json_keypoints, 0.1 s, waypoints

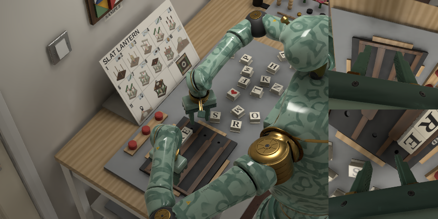R 438 6 72, 1 -2 -100, 63 78 -1, 44. L 368 290 122, 0 -1 -100, 100 -1 0, 44. Base. Camera -166 949 1457, 41 -50 -76, -81 -58 -5
{"right": {"points": [437.5, 8.0, 192.1, 418.3, -19.3, 72.5, 458.6, 30.3, 71.8]}, "left": {"points": [367.2, 290.9, 241.6, 399.5, 289.7, 121.7, 335.9, 290.3, 121.5]}, "base": [0.0, 0.0, 0.000]}

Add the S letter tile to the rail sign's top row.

{"right": {"points": [430.2, -33.3, 192.1, 429.3, -68.2, 72.9, 433.3, -4.4, 71.4]}, "left": {"points": [367.8, 290.1, 241.4, 400.6, 289.4, 121.6, 336.1, 289.7, 121.3]}, "base": [-0.2, 0.4, 0.000]}
